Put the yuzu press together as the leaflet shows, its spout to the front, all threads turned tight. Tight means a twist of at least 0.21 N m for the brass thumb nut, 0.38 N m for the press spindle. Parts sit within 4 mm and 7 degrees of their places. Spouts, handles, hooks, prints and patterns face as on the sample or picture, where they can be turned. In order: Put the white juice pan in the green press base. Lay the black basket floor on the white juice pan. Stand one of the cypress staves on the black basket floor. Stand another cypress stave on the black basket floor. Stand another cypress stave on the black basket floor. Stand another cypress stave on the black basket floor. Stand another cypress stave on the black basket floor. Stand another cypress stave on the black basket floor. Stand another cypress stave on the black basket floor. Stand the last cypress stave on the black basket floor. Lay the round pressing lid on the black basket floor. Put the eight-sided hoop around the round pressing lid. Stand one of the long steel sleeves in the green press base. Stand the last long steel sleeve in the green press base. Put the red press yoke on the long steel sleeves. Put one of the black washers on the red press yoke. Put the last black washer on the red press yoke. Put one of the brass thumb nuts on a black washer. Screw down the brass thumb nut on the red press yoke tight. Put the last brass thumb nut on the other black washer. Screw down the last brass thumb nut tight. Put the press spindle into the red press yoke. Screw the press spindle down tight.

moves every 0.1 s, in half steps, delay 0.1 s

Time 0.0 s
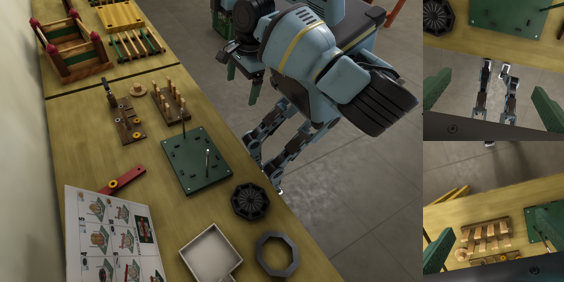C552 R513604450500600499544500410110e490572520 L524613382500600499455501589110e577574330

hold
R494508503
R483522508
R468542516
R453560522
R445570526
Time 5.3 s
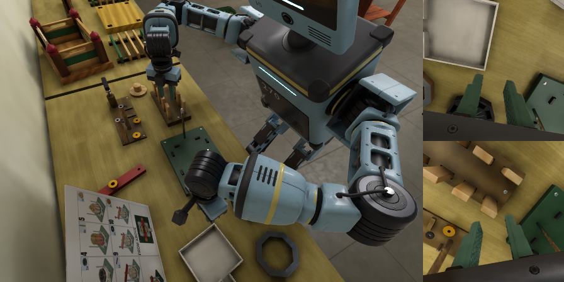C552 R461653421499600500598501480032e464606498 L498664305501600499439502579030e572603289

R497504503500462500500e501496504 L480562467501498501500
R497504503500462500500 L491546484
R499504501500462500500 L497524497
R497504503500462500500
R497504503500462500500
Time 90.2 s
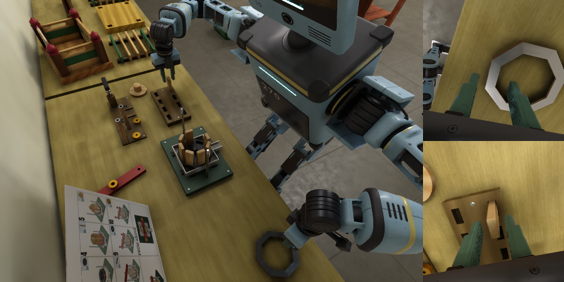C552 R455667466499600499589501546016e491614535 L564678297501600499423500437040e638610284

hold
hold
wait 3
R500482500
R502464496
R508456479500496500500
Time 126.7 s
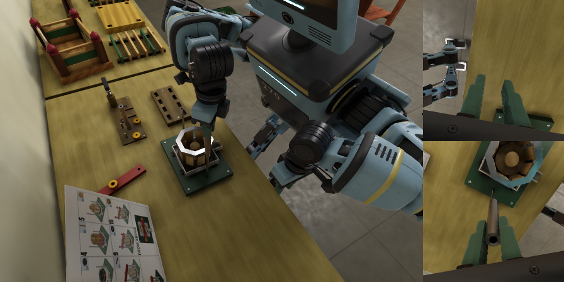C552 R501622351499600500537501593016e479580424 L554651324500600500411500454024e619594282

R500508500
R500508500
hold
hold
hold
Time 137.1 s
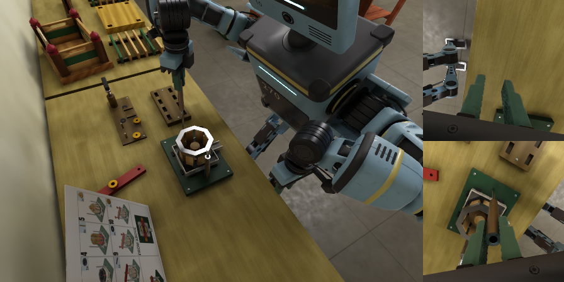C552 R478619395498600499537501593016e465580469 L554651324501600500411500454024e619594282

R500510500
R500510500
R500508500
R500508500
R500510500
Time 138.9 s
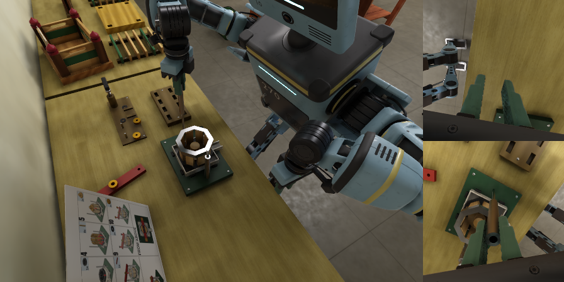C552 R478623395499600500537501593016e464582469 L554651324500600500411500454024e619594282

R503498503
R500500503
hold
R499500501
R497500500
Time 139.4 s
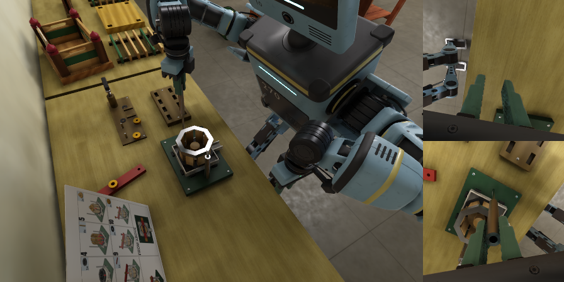C552 R478623395498600499537501593016e464582470 L554651324500600500411500454024e619594282

hold
R499500499
R500500497
hold
R503500500
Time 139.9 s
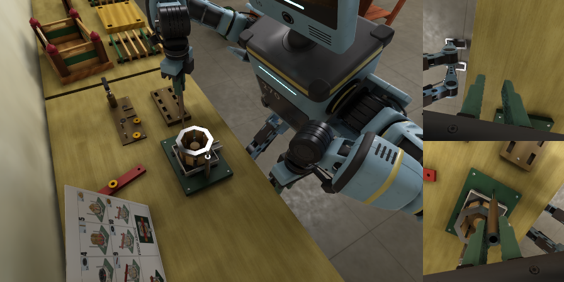C552 R478623394499600500537501593016e464582469 L554651324500600500411500454024e619594282

R503500500
R501504501
R499506501
R499504501
hold
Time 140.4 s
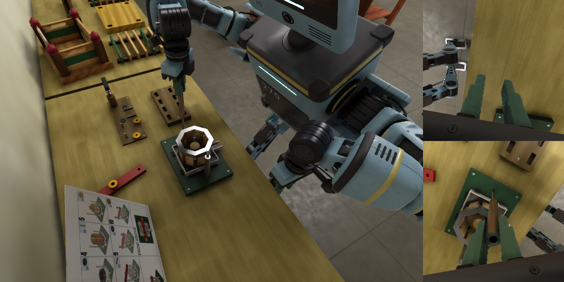C552 R478624395499600500537501593016e464583469 L554651324501600500411500454024e619594282

hold
R500516500
R500534500
R500548500
R500550500
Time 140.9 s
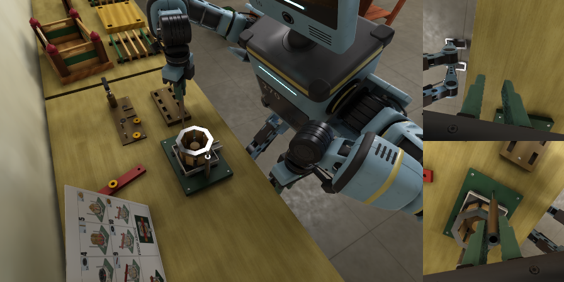C552 R478629395498600500537501593016e463585469 L554651324500600500411500454024e619594282

R500552500e494518503
R500552500
R500550500
R500552500
R500552500
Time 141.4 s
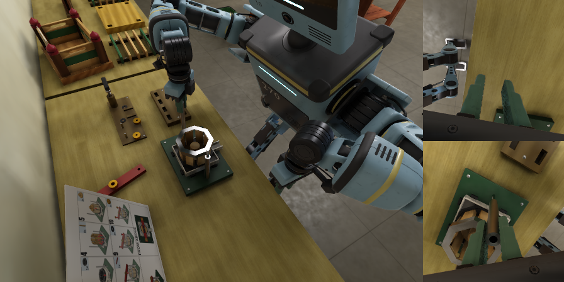C552 R478643395498600500537501593016e461591470 L554651324500600500411500454024e619594282

R501552499
R500550500e496518498
R500546500
R500534500
R500520500
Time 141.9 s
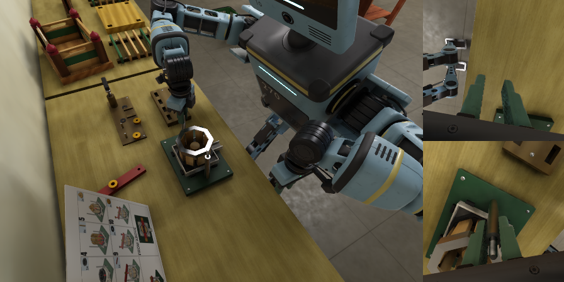C552 R477658394498600500538501593016e459598469 L554651324500600500411500454024e619594282

R500508500
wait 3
R500502500
R500502500500500500518
hold
hold
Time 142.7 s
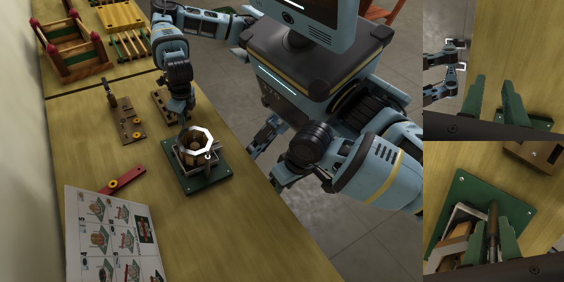C552 R477659394498600500538501593027e459599469 L554651324501600500411500454024e619594282

hold
hold
hold
R500482500
R500462500
R500436500
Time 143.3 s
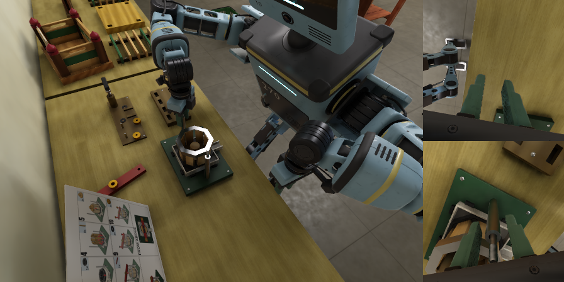C552 R478656394498600500538501593034e459598469 L554651324501600500411500454024e619594282

R499420501e510458505
R496422507
R488436517
R475456537
R464470555
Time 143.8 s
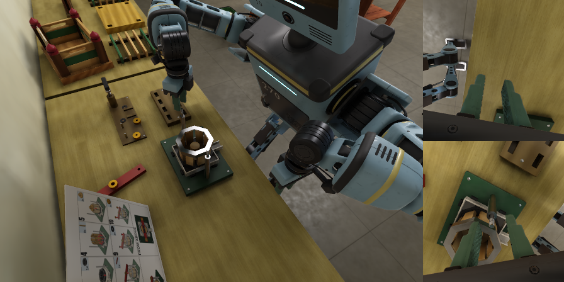C552 R475637398498600499537501593034e462590474 L554651324500600500411500454024e619594282

R467482555
R476488539
R488496517
R496500504
hold
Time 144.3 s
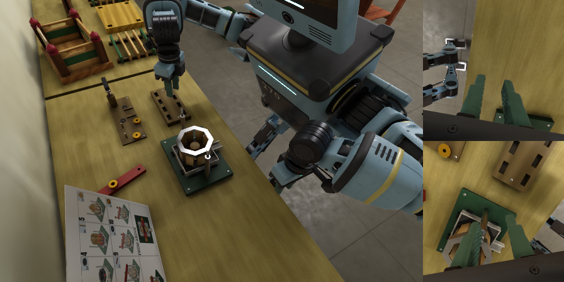C552 R470634407498600499537501593034e462591483 L554651324500600500411500454024e619594282

hold
B500500501
B500500509
B500500525
B500500542
B500501555
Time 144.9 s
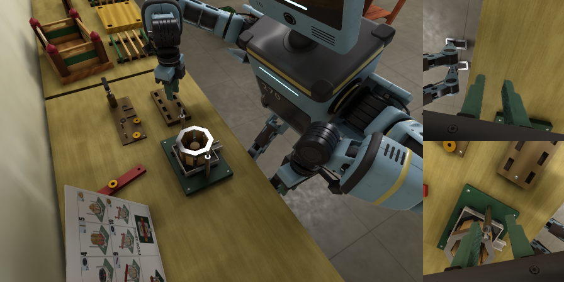C552 R471634401498600499533501594034e460591479 L559651322501600500413500450024e623594283

B501501563
B501501567
R500500500 B500500564
B500500555
B500500541
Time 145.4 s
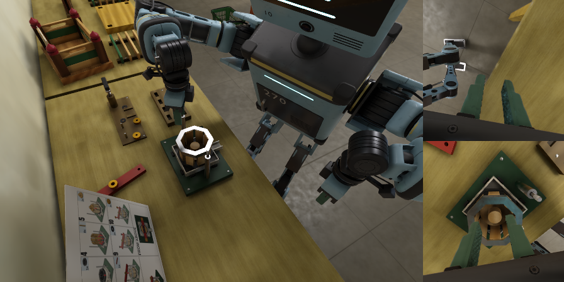C552 R480634372499600499508501600034e451591442 L586651317500600500428500430024e660594296

B500501524
hold
hold
hold
hold
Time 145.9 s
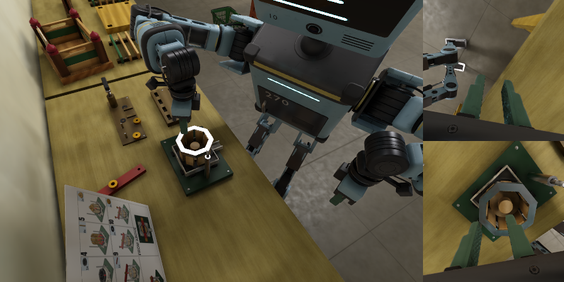C552 R483634367499600499504501600034e450591436 L590651317500600500431500427024e665594299

hold
hold
R493504498500508500526
R483510494500516500500
R475516488500526500500
R469520485500534500500
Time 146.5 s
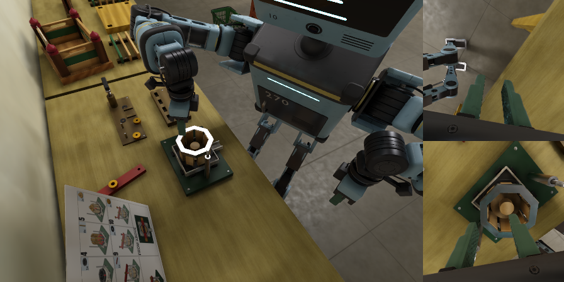C552 R481635367499600499510501600050e450592437 L590651317501600500431500427024e665594299

R467522485500538500500
R465522486499540499500
R465520486497540500500
R465520486500538500500e499504501
R465522486500538500500e500502497
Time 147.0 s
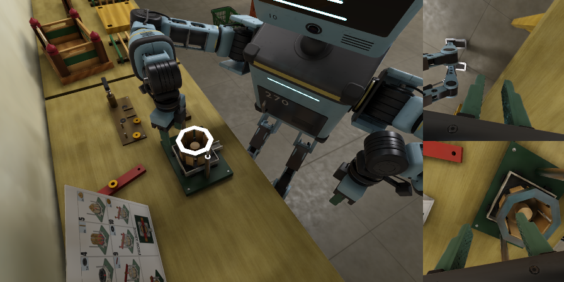C552 R471641363499600499546501589060e449595436 L590651317501600500431500427024e665594299

R464522485499538501500e500504494
R465522486500538500500
R467520485500538500500
R467520485500538500500
R467520485499538501500
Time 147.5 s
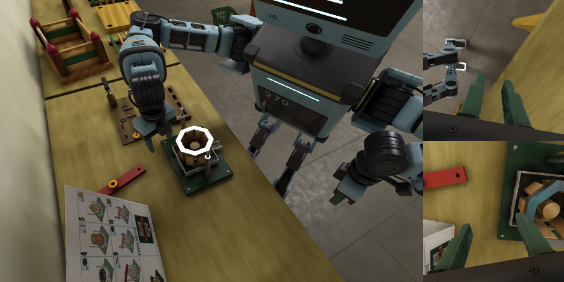C552 R462647359499600499575501567060e449597435 L590651317500600500431500427024e665594299

R464522485499538501500
R464522485500538500500
R465522486500538500500e502504487
R467522485499538499500e502502490
R467520485499538499500
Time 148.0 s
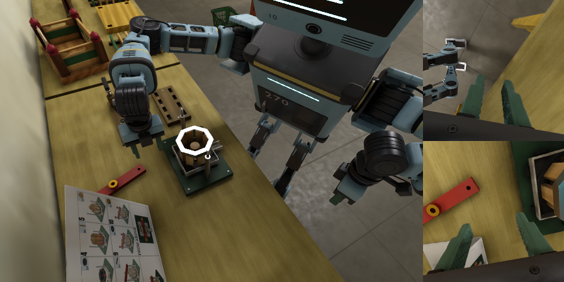C552 R453652355499600499592501539060e449599432 L590651317501600500431500427024e665594299

R465520486500538500500
R464522485499538501500
R464522485499538501500
R465522486500538500500
R467520485500538500500
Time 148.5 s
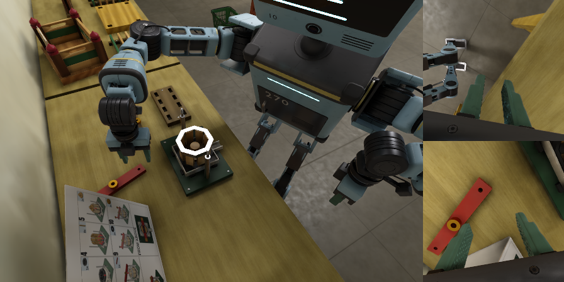C552 R444658351500600499600500504060e450601429 L590651317501600500431500427024e665594299

R467522485500538500500
R464520485500538500500
R465520486500538500500e506506478
R465520486500538500500e508504476
R465520483499538501500
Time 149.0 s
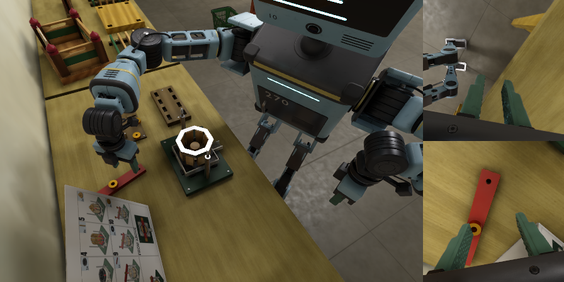C552 R434663347500600499595499469060e451604423 L590651317501600500431500427024e665594299

R465522483499538501500
R465522486500538500500
R465522486500538500500
R468520486500534500500
R475520488500528500500
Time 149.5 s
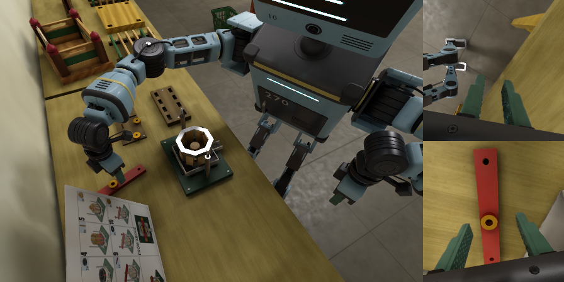C552 R424670343500600499576499435060e454609413 L590651317501600500431500427024e665594299

R485526492500518500500
R492532497500510500500
R496522498
hold
hold
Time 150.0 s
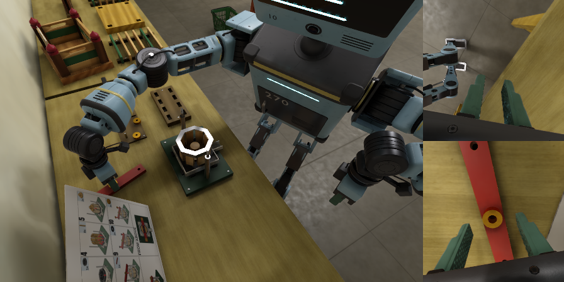C552 R421676341501600499567499426060e456613410 L590651317501600500431500427024e665594299

hold
hold
R499514501
R499530501
R500540503
R499540501500500503500e502512496
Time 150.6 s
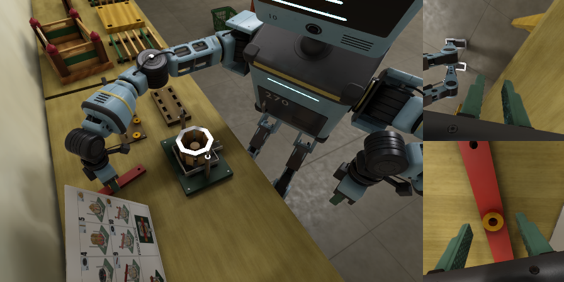C552 R420680342501600499567499426060e456616410 L590651317501600500431500427024e665594299

R499532501
R500520500500500500500
hold
hold
R500500500
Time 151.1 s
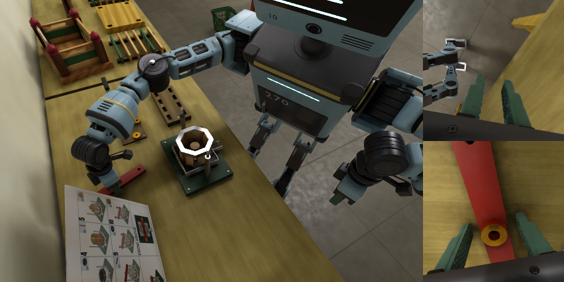C552 R420686342500600499567499426060e457617409 L590651317501600500431500427024e665594299

R500500500500500500460
R500500500500500500460
R500500500500500500460
R500500500500500500464
hold
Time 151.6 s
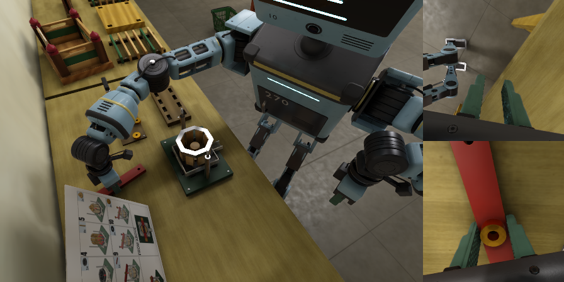C552 R420686342500600499567499426035e457617409 L590651317501600500431500427024e665594299

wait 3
R503480500500498500500
R508458503500496500500
R527428511499486501500
R546406520499476501500
R556400525500470500500e480442554
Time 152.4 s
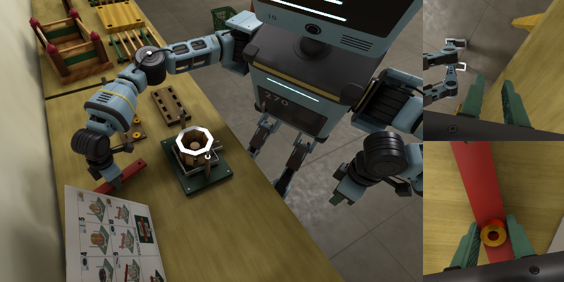C552 R426674344499600499574500433035e453610417 L590651317501600500431500427024e665594299

R557404526501468499500e487444548
R560412526501468499500e490450545
R561416528500468500500e493458542
R565426529500464500500e494468541
R567438531499464499500e494476538
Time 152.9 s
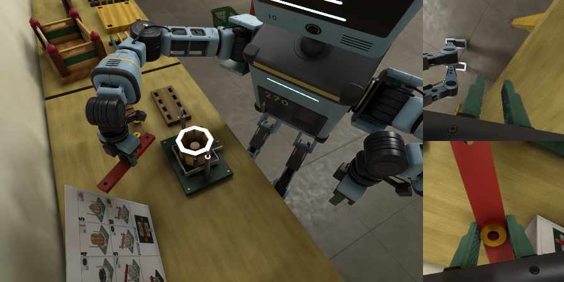C552 R442652351499600499591500459035e450598429 L590651317501600500431500427024e665594299

R568452529499464499500e496480531
R568458529500462500500e499478525
R570462531501462499500e499484523
R568462532501464499500e501482521
R567462531500464500500e501484518
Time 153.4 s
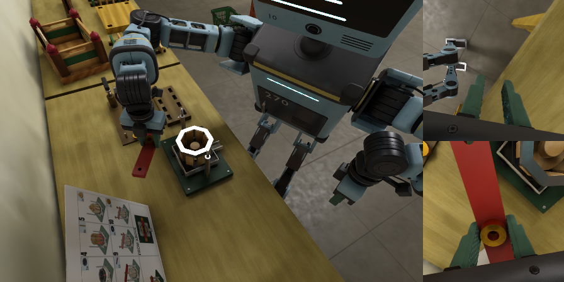C552 R458644359500600499599500489035e450595435 L590651317501600500431500427024e665594299

R567464531500462500500e502482514
R570468531500462500500
R570472531500464500500
R568478529500464500500
R565482529500464500500
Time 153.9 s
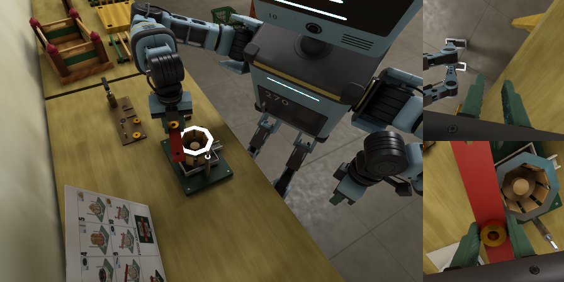C552 R478636368499600499596501526035e450591440 L590651317501600500431500427024e665594299

R558488527500468500500
R549494523501474499500e503490500
R532506514501484499500e501494499
R517516506500492500500e499504499
R506514503e499506499
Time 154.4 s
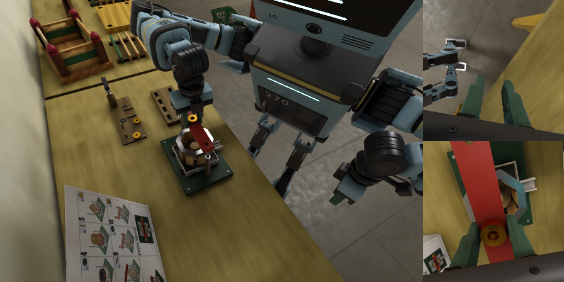C552 R489638373499600499589501545035e450590439 L590651317500600500431500427024e665594299

Re500502500
hold
hold
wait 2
R501496499
R501500499
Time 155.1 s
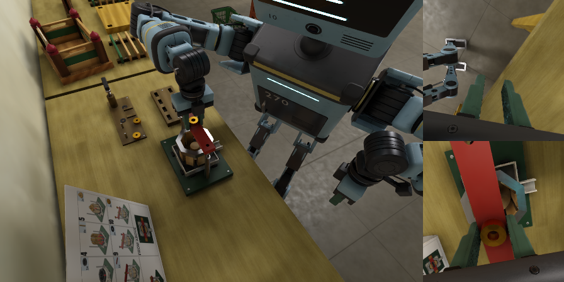C552 R489639373499600499589501545035e450591439 L590651317501600500431500427024e665594299

R500504500
R500506500
R501506501
R501506501
R500506500
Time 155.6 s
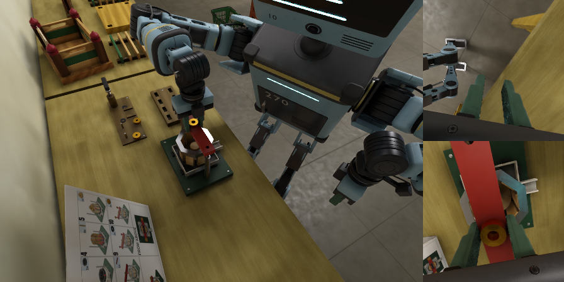C552 R489641372499600499589501545035e450592439 L590651317501600500431500427024e665594299

R500506500
R500504500
R501504501
R501502501
hold
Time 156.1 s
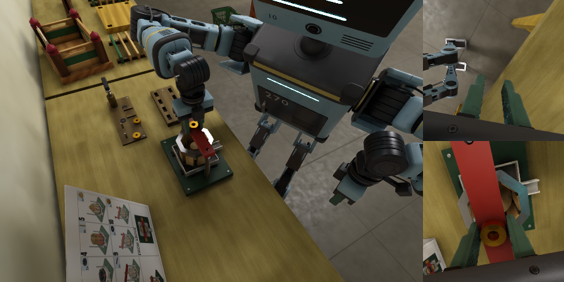C552 R489644373499600499589501545035e449593439 L590651317501600500431500427024e665594299

R500496500
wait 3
R501496499
R501500499
R501502499501498501500
R501504501
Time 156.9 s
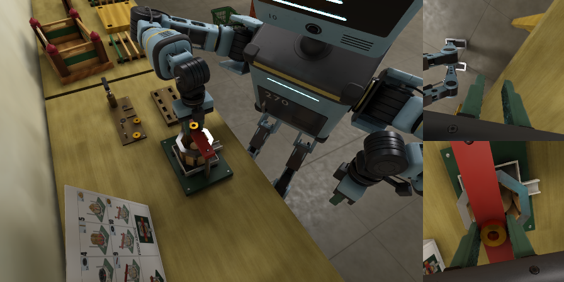C552 R489645372499600499589501545035e449594439 L590651317501600500431500427024e665594299

R501504501500500500500
R501506501
R500504500
R500504500
R500504500
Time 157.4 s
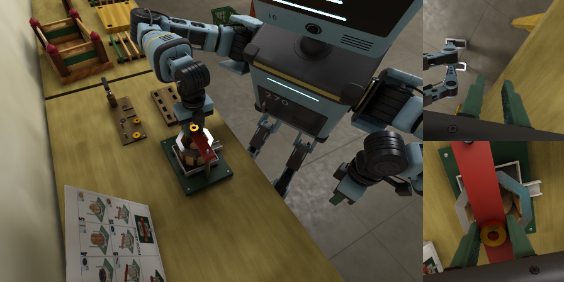C552 R489648372499600499589501546035e449595438 L590651317501600500431500427024e665594299

R501506501
R501506501
R500502500
R500494500
hold
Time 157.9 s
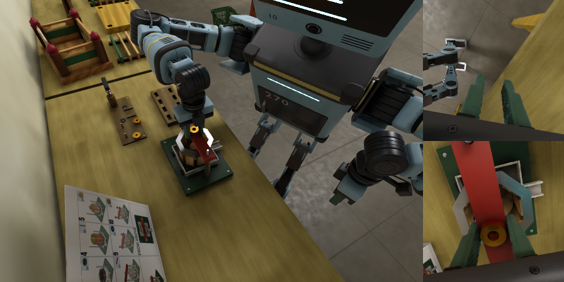C552 R489650372499600499589501546035e449596438 L590651317500600500431500427024e665594299

hold
hold
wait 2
R500500500500500500517
hold
hold
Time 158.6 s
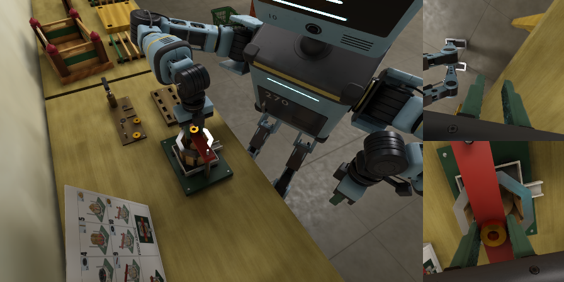C552 R489650372499600499589501546038e449596438 L590651317501600500431500427024e665594299

hold
hold
hold
R501478501
R499456501
R487452507500504500500
